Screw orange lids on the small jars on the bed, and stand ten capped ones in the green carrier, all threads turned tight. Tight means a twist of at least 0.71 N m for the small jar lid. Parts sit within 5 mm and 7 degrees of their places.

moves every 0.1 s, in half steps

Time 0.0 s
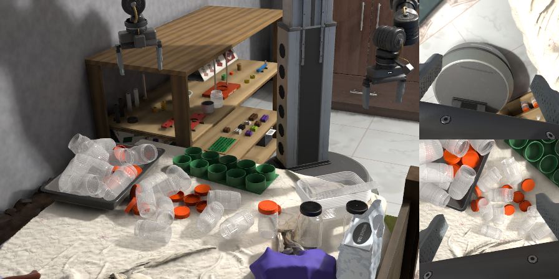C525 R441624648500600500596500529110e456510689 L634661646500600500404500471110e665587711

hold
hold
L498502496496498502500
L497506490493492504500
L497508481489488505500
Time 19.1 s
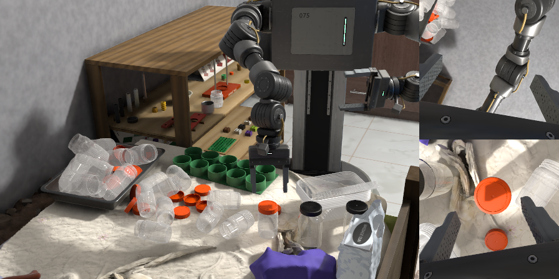C525 R535691568499597475400500504076e519602642 L594639622400500494501403476110e724627641

hold
R496508497
R494518496497500499500
R492532493
R492542488
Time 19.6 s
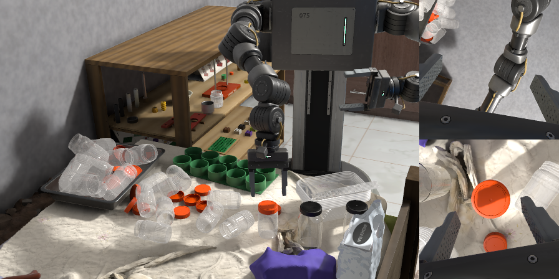C525 R533694567500597474400501504076e519605642 L594639622400500494501403476110e724627641

R498546487499500498500
R499542489
R500530491
R499516494
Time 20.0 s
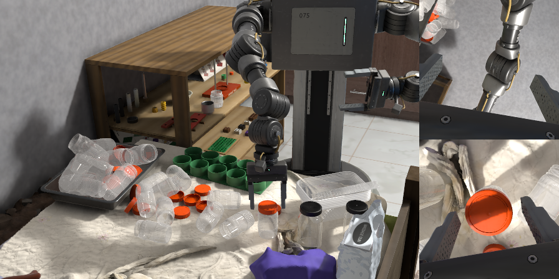C525 R533703564500597474400502505076e524613641 L594639622400500494501403476110e724627641

R501508497
hold
hold
R498498501500500500460
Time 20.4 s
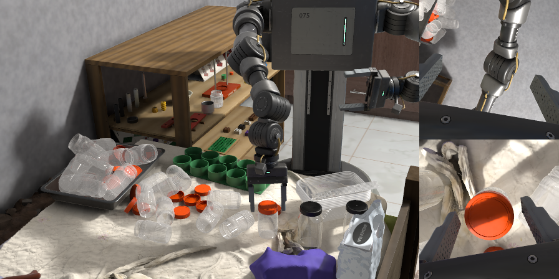C525 R533704564500596474400502504076e525615641 L594639622400500494501403476110e724627641

R500498500500500500460
R500498500500500500460
hold
hold
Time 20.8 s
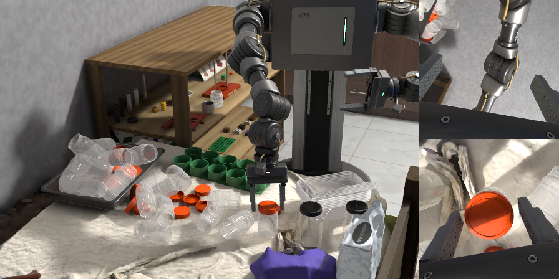C525 R533704564500597474400502504062e525614641 L594639622400500494501403476110e724627641

R500500500500500500460
R500500500500500500490
R500500500500500500490
R500498500500500500490
R499492503
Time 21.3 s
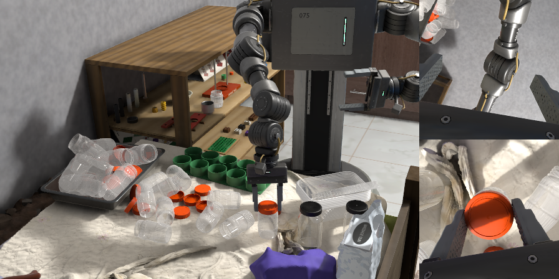C525 R533704564500597474400502504055e525614641 L594639622400500494501403476110e724627641

R499482507
R499468512499498498500e462470501
R503458519499494494500e444462504
R504454525499488489500
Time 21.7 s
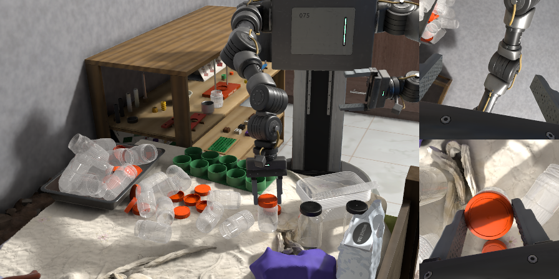C525 R533698566502596473400503503055e518609642 L594639622400500494501403476110e724626641

R505458531499482485500
R507466535498474479500
R507474537496470475500
R507478537494470471500
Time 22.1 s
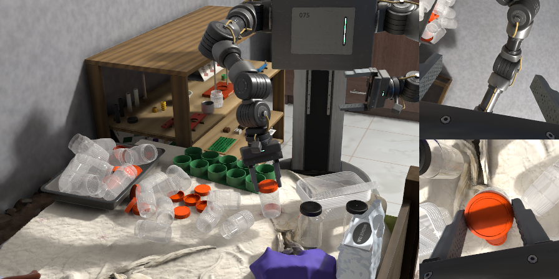C525 R534690573519594473402516486055e500602647 L594639622400500494501403476110e724626641

R507478537494470471500
R507478537493470472500
R508478538491470473500
R508480538488472472500
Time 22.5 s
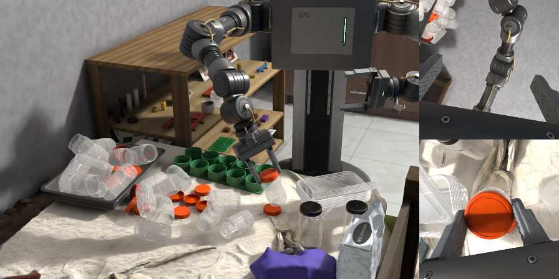C525 R536686581543587475412533464055e485602654 L594639622400500494501403476110e724626641

R507478537488472472500
R506476538488472472500
R506474538485474471500
R506476538484474472500
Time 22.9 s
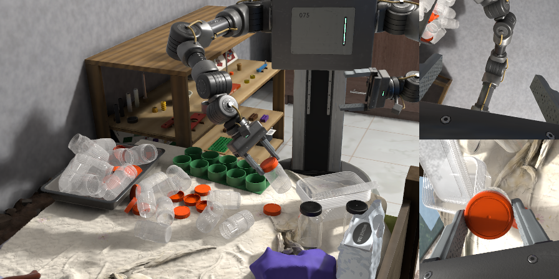C525 R537681588563574477429544445055e474606662 L594639622400500494501403476110e724626641

R506476538484476472500
R506474538483476471500
R506474538483478471500
R504474538481478472500
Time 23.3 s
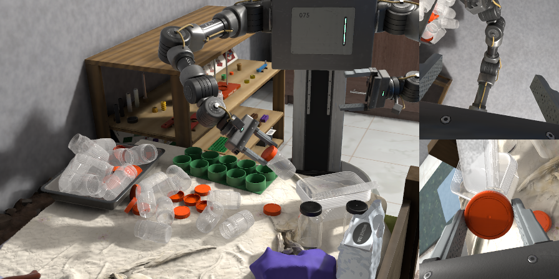C525 R538676596580557482449548429055e466611669 L594639622400500494501403476110e724626641

R506474538479480472500
R506474538478480471500
R503472537478482471500
R501472538478484471500
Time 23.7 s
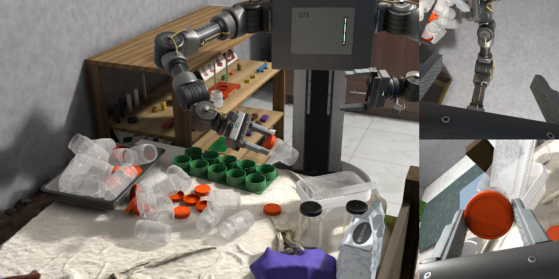C525 R539670604592537487470544416055e461617676 L594639622400500494501403476110e724626641

R502474539477484469500 L498500501500500500466
R502472539477484469500 L493506499
R501472538477486469500 L484516499
R503474537477488469500 L470530498
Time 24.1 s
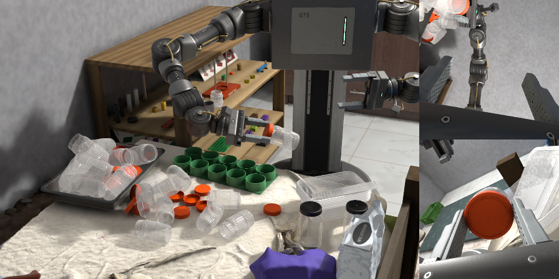C525 R540664612599515493488534407055e458624681 L593640622400500494501403476080e723628640

R505476536476490467500 L456542498
R510478529476490467500 L445552497
R518482522476492467500 L437558496
R525486514478494471500 L440556497
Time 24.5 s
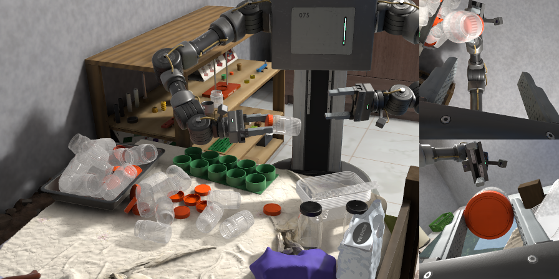C525 R542660618600491499501519402055e459634685 L582650621400500494501403476076e712637636

R528490511482496473500 L449550497
R525492505485496479500 L463536499e461524489
R517496503489498483500 L477522498
R509498500 L490510498
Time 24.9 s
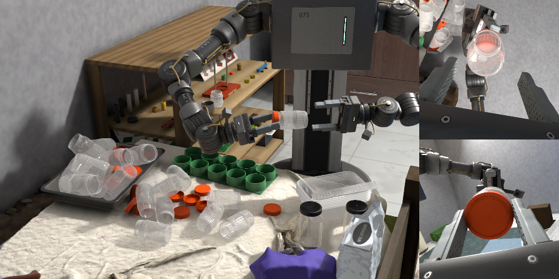C525 R547658619597475504506507400055e465644684 L573658621400500494501403476076e704643633

hold
hold
hold
R507500501 L494498501
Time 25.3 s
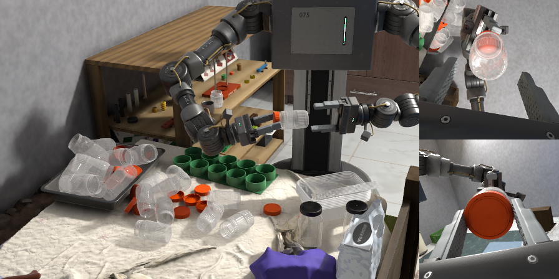C525 R547658619597474504506507400055e465645684 L573659621400500494501403476076e703643633

R514498502 L487498500
R523498502500502500500 L475500499
R532498502 L467500497
R539500502500502500500 L461500498
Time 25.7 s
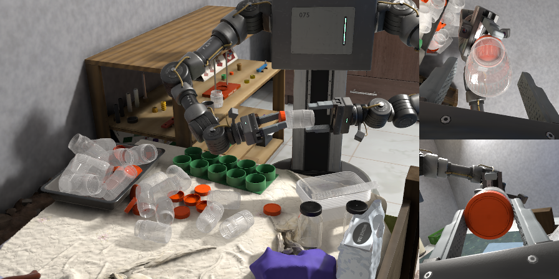C525 R553658620597474503505507400055e466645683 L567658620400500494501403476076e699644632

R539500502498504501500 L463498499
R529500503 L473500500
R517498503 L484500499500500500460
L491500500500500500460
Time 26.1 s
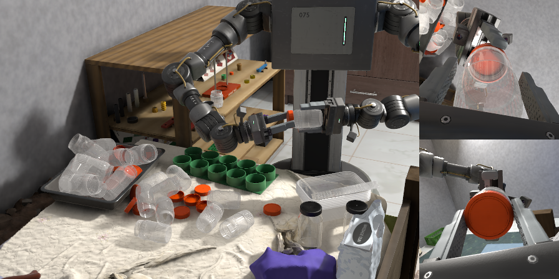C525 R558658620597475502503506400055e467645682 L562659620400500494501403476076e694646630

L496500500500500500460
L498500501500500500460
R500500500 L500498500500500500460
L500498500500500500490
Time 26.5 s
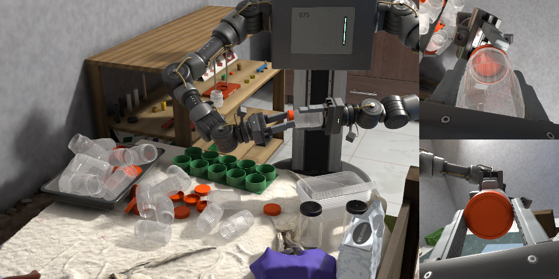C525 R558658620597475502503506400055e467645682 L562659620400500494501403476054e693646630

L500498500500500500490
L500498500500500500490
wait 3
L500498500487500500500e498496496
L500498500475500499500
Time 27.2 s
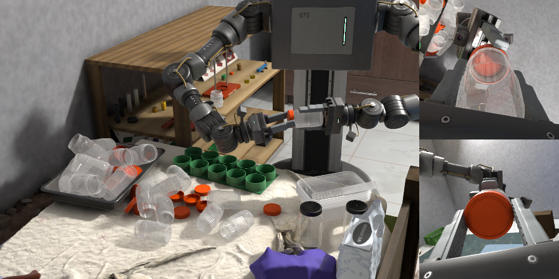C525 R558658620597474502503505400055e467645681 L562658620400500494501402478054e693645629

L500500500466500499500
L500500500466500499500
L500500500475500499500
hold
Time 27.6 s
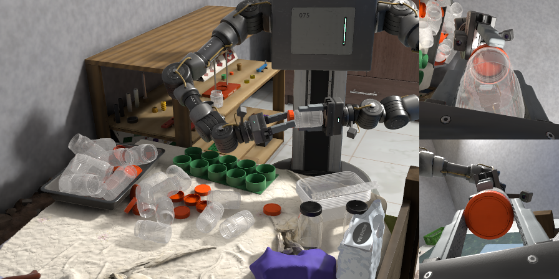C525 R558658620597474502503505400055e467645681 L562659620400500494500400498053e693645629

L500498500
R500500500503500501500
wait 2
L500498500487500500500
L500498500475500499500e497490495
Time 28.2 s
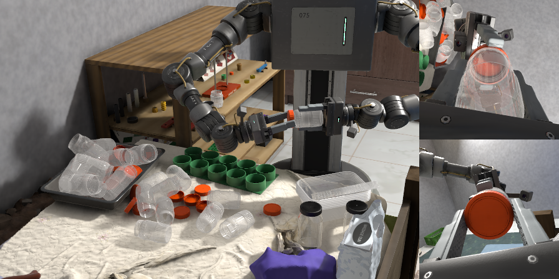C525 R558658620597474502503505400055e467645682 L562658620400500494500400500053e693645629

L500500500468500498500
L500500500467500497500
hold
L500498500486500498500
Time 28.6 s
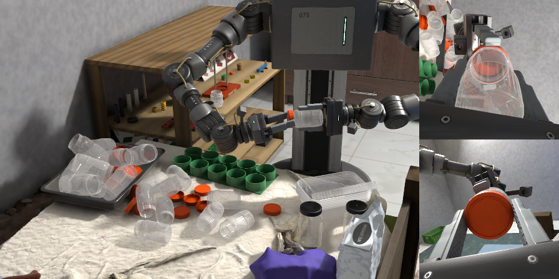C525 R558658620597474502503502400055e467645681 L562659620400500494499401515054e693644628

hold
hold
L500500500
L500500500493500499522
hold
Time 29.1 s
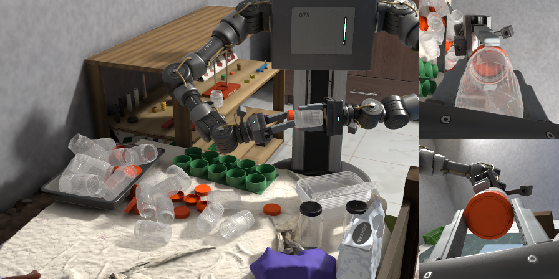C525 R558658620597474502503504400055e467645681 L562659620400500494499401516057e693644628

R500500500507500501500
L500500500496500500500
L503500501
L512500501
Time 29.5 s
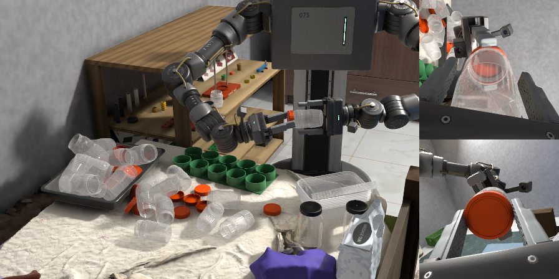C525 R558658620597475501503507400055e467645682 L562658620400500494499402519075e693643628

L528500502
L554500504
L576500504
L589500504e581476531
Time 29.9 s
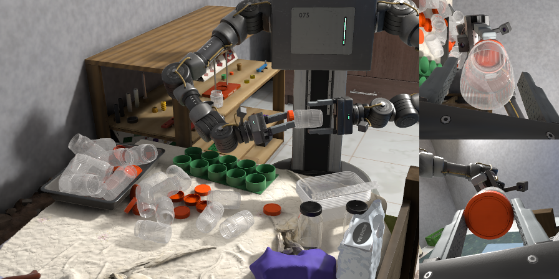C525 R558658620597475501503507400055e467645682 L572658621400500494499402519075e702642632

L590500506e578472534
L570500505
R500500500498500501500 L549500504504502500500
R496502505499500503500 L523500502528500502500
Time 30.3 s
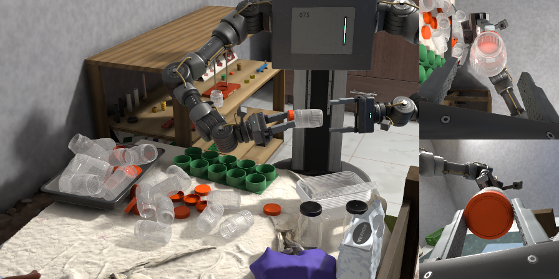C525 R558658620597475501503507400055e467645682 L587658622400500494499402518075e715637638

R489502510500500509500 L507500501551500503500
R480506519502500517500 L500500500565500505500
R473510527504498525500 L500500500563500504500e500502500
R464512534506500533500 L500498500539500502500
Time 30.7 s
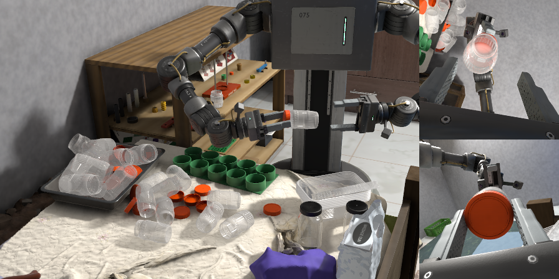C525 R554659624599486501502508400055e462638684 L588659622400500494501403478075e716638639

R458512541506500538500 L498498501514500502500
R455514543505500540500 L498498501503500501500
R455514543505498540500
R456514541507498539500e472420523
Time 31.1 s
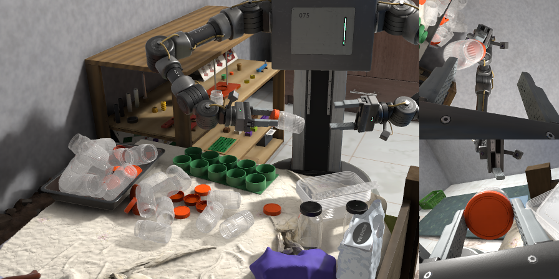C525 R547662631600510500499512401055e452621690 L588658622400500494502404471075e716638639

R456514541506500538500
R454514542504502538500
R452514542505502540500
R452514542505500540500
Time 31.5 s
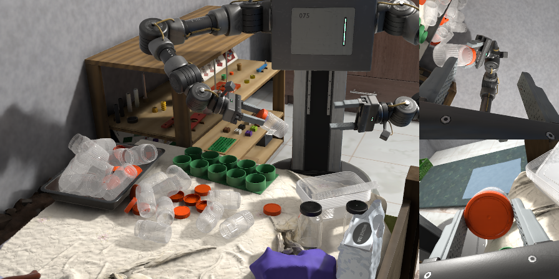C525 R536665641592540500494515401055e447608697 L588658622400500494502404471075e716638639

R452514542507500539500
R451512541507502539500
R451512541505504540500
R449512542504504538500
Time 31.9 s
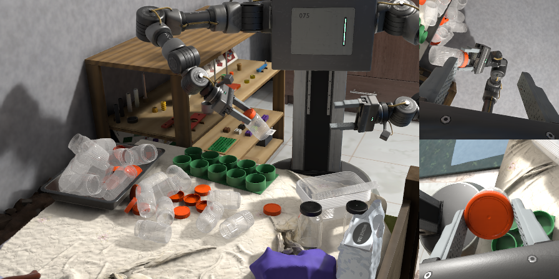C525 R525668650577564500487516402055e445599704 L588658622400500494502404471075e716638639

R449512542504504538500
R449512542504504538500e497466521
R449510542505504540500
R450508539504504538500
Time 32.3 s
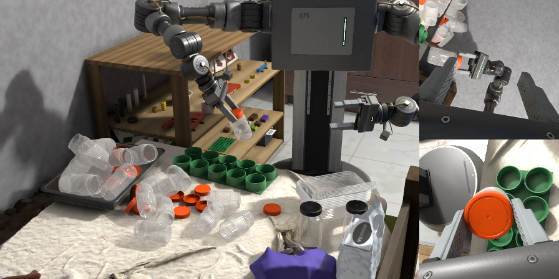C525 R514671659556583500480514403055e444592710 L588658622400500494502404471075e716638639

R448510540502504539500
R449510542502504539500
R449508542502506539500
R448508540502506539500
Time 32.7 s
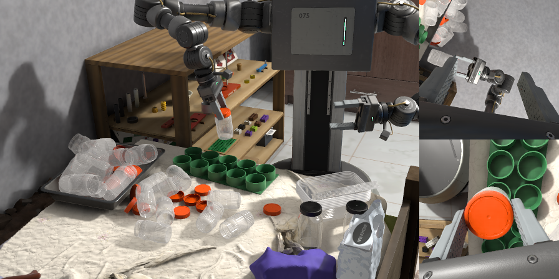C525 R503673667531595499473508404055e443589712 L588658622400500494502404471075e716638639

R447506541502506539500
R452506538502504535500
R460504532501504529500e509482487
R472504521502504521500
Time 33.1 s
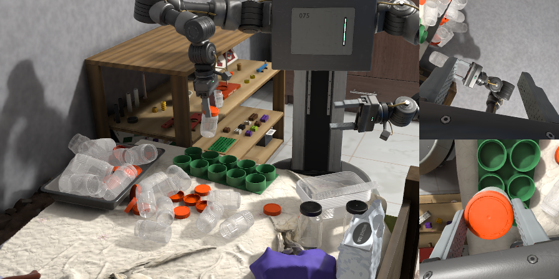C525 R494674674509600499469502405055e444586711 L588658622400500494502404471075e716638639

R482502514500502513500
hold
R497500504501500502500 L500500500
hold
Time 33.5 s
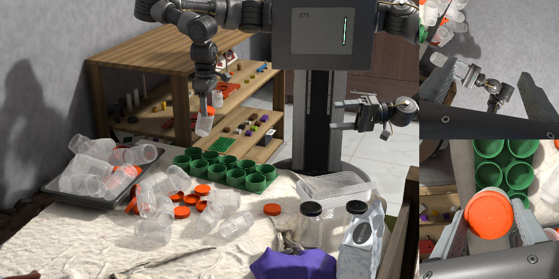C525 R491674677500600500468500405055e445585710 L588658622400500494502404471075e716638639

hold
R502500499498500496500
R502500499497500490500
R503504501495500482500
